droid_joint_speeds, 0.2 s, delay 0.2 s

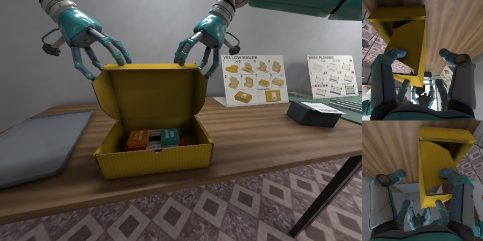R joints 76 45 -51 80 -78 81 92, 540 -113 1007, 0 53 -85, -73 58 36, 89, tips 0 -51 123, 51 0 123, 0 51 123, -50 0 123. L joints 74 37 -44 74 -83 87 89, 550 94 1007, -3 -54 -84, 75 54 -38, 88, tips 0 50 123, 51 0 123, 0 -51 123, -51 0 123. Torso joints 413. Base. Head -11 27. Camera 167 -17 1035, 88 -16 -45, -18 -98 0

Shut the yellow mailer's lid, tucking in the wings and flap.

[0.00, -0.01, -0.01, 0.00, -0.01, -0.01, 0.01, 0.30, 0.000, 0.000, 0.000, 0.000, 0.000, 0.000, 0.000, 0.000, 0.000, 0.000, 0.000, 0.000, 0.00, -0.01, 0.00, 0.00, -0.01, -0.01, 0.01, 0.30, 0.000, 0.000, 0.000, 0.000, 0.000, 0.000, 0.000, 0.000, 0.000, 0.000, 0.000, 0.000, 0.000, 0.000, 0.000, 0.00, 0.00, 0.00]
